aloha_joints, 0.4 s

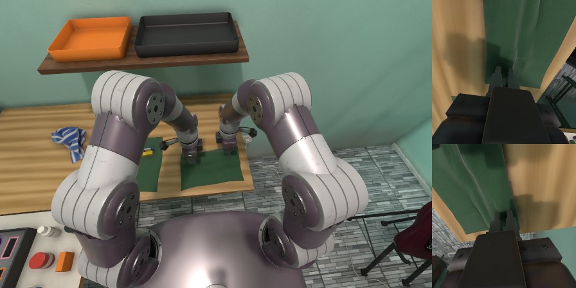R joints -15 14 46 86 0 33 -75, 421 -93 794, 0 1 -100, 100 0 0, 14. L joints -23 24 26 103 -1 28 -67, 395 51 794, -1 1 -100, -100 0 1, 14. Torso joints 598. Base. Head -6 56. Camera 13 -7 1461, 55 -5 -83, -10 -100 0
[-0.394, 0.419, 0.449, 1.797, -0.010, 0.486, -1.167, 0.15, -0.258, 0.242, 0.804, 1.509, 0.008, 0.584, -1.316, 0.15, 0.598, 0.000, 0.000, 0.000, -0.099, 0.980]

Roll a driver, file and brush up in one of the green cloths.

[-0.382, 0.450, 0.434, 1.755, -0.011, 0.511, -1.178, 0.15, -0.250, 0.285, 0.783, 1.463, 0.008, 0.608, -1.324, 0.15, 0.598, 0.000, 0.000, 0.000, -0.097, 0.979]
